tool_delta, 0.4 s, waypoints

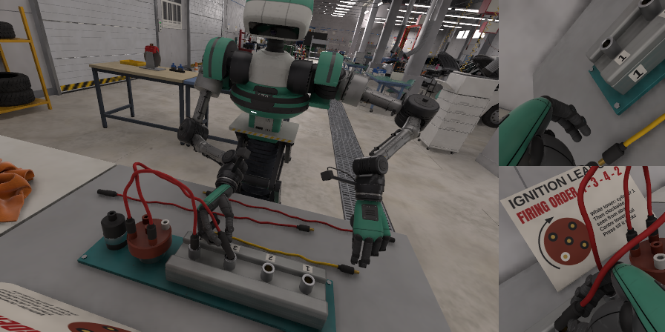R -14 418 401, 40 54 -74, -88 0 -48, 10, tips 16 34 124, 24 62 126, 6 57 124, -10 43 57, -21 41 52. L 323 448 419, 16 99 -4, 26 0 97, 32, tips 15 -23 124, 24 -70 125, 7 -71 125, -10 -40 66, -22 -39 60. Base. Camera 523, 6 48 88, 99 -11 0

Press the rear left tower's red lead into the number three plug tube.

R514498511499481498490t502521492i497484495m500493497r500500500l500501500 L500499501t500500500l500500500 B500500500
